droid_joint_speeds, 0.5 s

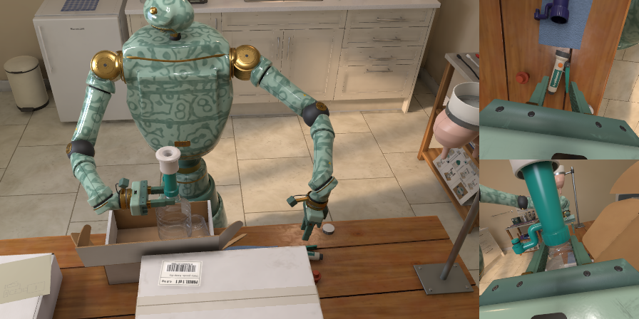R joints 38 24 -35 80 145 -77 -62, 487 -27 282, -3 100 0, 100 3 0, 43. L joints 58 52 -64 67 107 -86 -62, 521 406 120, 6 -18 -98, -99 10 -8, 40. Torso joints 388. Base. Camera 1565 87 1285, -78 7 -63, 8 100 1

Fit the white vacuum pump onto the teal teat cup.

[0.00, 0.00, 0.00, 0.00, 0.00, 0.00, 0.00, 0.73, -0.04, -0.06, -0.02, -0.17, -0.23, 0.12, -0.11, 0.64, 0.000, 0.000, 0.000, 0.000]
